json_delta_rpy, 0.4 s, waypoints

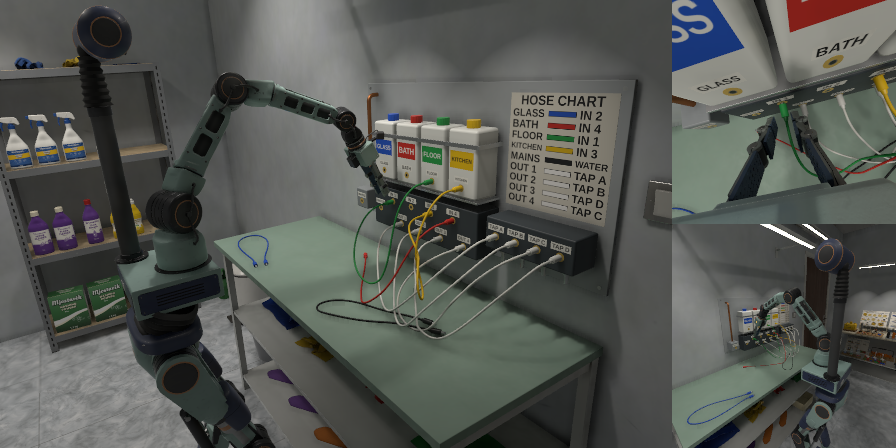R 711 16 306, 48 1 -88, -1 -100 -2, 27. Base. Camera -203 -1215 700, 48 82 -32, 85 -53 -6

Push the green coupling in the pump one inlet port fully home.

{"arm": {"position": {"x": 21.4, "y": -1.5, "z": -36.6}, "rotation": {"roll": -0.5, "pitch": 0.1, "yaw": 0.0}}, "base": {"forward": 0.1, "left": 0.0, "turn_left": 0.0}}
